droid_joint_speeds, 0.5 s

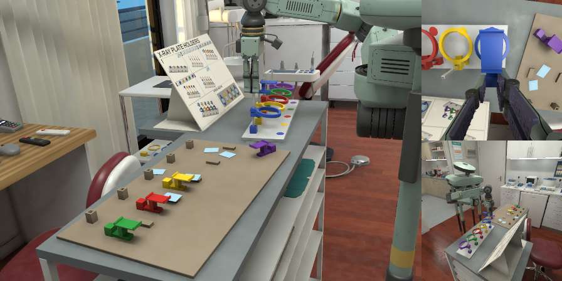R joints 67 114 -67 109 120 -100 22, 638 -35 163, 4 1 -100, -46 89 -1, 17. Torso joints 616. Base. Camera -137 894 468, 67 -64 -37, -71 -70 -7

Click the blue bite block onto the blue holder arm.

[0.00, -0.02, -0.02, 0.03, -0.02, 0.02, 0.01, 0.70, 0.000, 0.000, 0.000, 0.000]
